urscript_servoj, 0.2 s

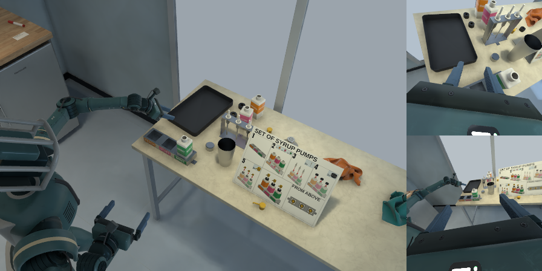R joints 29 55 33 143 -76 78 16, 321 -211 444, 64 73 -23, 75 -67 -3, 110. L joints 68 61 -64 87 -124 50 29, 649 396 197, 77 0 -64, -1 -100 -2, 48. Torso joints 385. Base. Camera 299 -824 1420, 27 62 -74, 92 -39 1
servoj([0.5044, 0.9656, 0.5680, 2.4956, -1.3224, 1.3593, 0.2808]) # right
rq_move(0) # right
servoj([1.1832, 1.0716, -1.1210, 1.5188, -2.1653, 0.8681, 0.5133]) # left
rq_move(144) # left
set_torso([0.385])
set_base([0.000, 0.000, 0.0000])

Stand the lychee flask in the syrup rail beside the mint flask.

servoj([0.5054, 0.9669, 0.5649, 2.4951, -1.3232, 1.3578, 0.2810]) # right
servoj([1.1827, 1.0716, -1.1210, 1.5176, -2.1643, 0.8664, 0.5120]) # left
set_base([-0.008, 0.031, -0.0463])
